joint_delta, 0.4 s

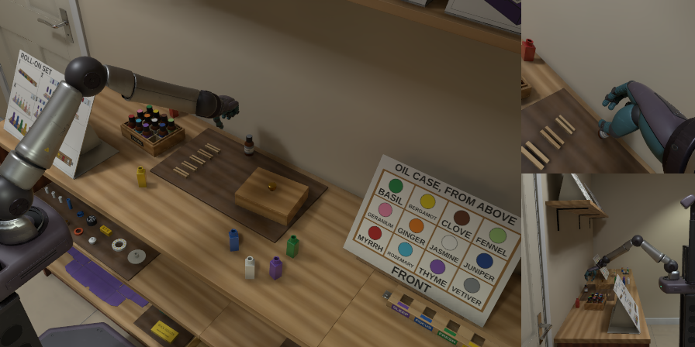R joints 6 52 -18 71 -100 -35 92, 759 -104 149, 24 6 -97, 93 27 24, 28, tips 15 25 124, 24 68 125, 6 68 125, -10 40 66, -22 39 59. Torso joints 723. Base. Camera -330 -1042 1207, 60 43 -67, 59 -80 2

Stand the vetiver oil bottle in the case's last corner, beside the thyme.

R551590474361476489592499t500500500i500500500m500500500r500500500l500500500 B500500500
